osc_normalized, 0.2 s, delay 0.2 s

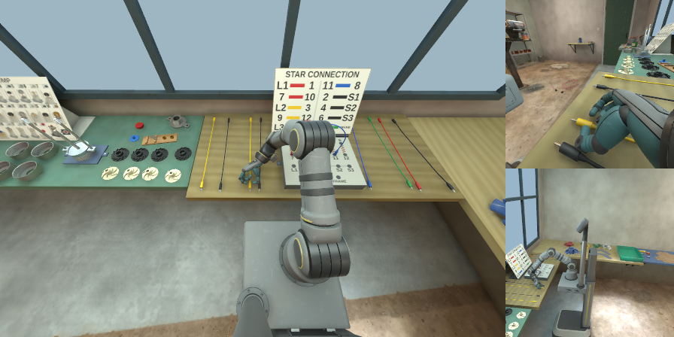R 347 170 9, -71 -1 -70, -1 100 0, 11, tips 14 23 90, 14 56 91, 6 37 62. Base. Head 0 57. Camera 10 159 665, 54 0 -84, 0 -100 0

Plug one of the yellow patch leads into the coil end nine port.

[0.001, 0.003, -0.030, 0.000, 0.000, 0.000, 0.85, 0.004, -0.008, 0.012, 0.001, 0.018, 0.010, 0.000, 0.000, -0.005, 0.000, 0.000, 0.000, 0.000, 0.000]
